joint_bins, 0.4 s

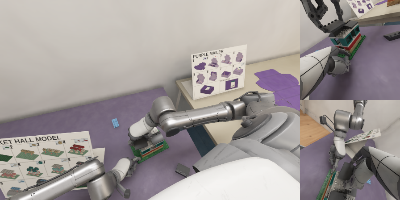R joints 16 59 -54 138 45 -54 -5, 389 -159 147, 3 -1 -100, 26 97 0, 40, tips 12 11 134, 15 85 135, 7 49 68, -12 47 60. L joints 40 28 -86 107 -165 46 -118, 327 -77 9, -15 -19 -97, -70 71 -3, 0, tips 27 -85 102, 31 -119 131, 5 -43 71, -11 -40 63. Torso joints 822. Base. Camera 120 -43 778, 55 -36 -75, -54 -84 0

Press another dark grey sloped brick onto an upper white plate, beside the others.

128 128 128 128 128 128 128 61 128 128 128 128 128 128 128 128 128 128 128 128 128 130 131 137 129 135 127 0 128 128 128 128 129 129 128 128 128 128 128 128 129 128 128 128
